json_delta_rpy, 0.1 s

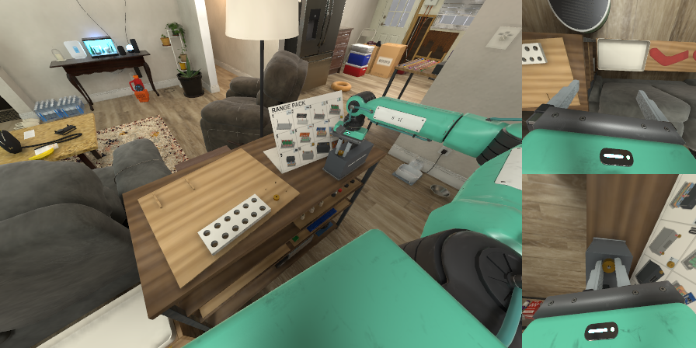R 502 -620 130, 0 0 -100, 91 42 0, 22. L 405 349 367, 0 0 -100, 0 100 0, 110. Base. Head -28 45. Camera 125 -38 603, 63 -33 -71, -46 -89 0

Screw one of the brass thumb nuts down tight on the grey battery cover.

{"right": {"position": {"x": 0.2, "y": 0.5, "z": -0.1}, "rotation": {"roll": 0.0, "pitch": 0.0, "yaw": -11.0}, "grip": 0.13}}
